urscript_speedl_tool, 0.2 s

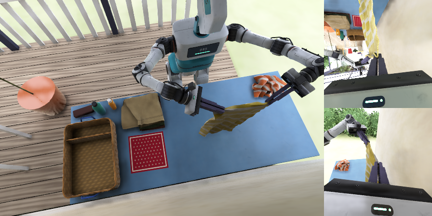R 247 767 296, 92 34 -20, -21 -1 -98, 4. L 471 766 334, -80 34 -49, 52 0 -85, 4. Base. Camera 1296, -3 93 37, 100 3 0

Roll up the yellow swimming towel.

speedl(in_tool([0.000, 0.087, 0.041, -0.22, 0.07, 0.07]), a=5) # right
rq_move(255) # right
speedl(in_tool([-0.001, 0.084, 0.040, -0.21, -0.06, -0.07]), a=5) # left
rq_move(255) # left
set_base([0.000, 0.000, 0.00])
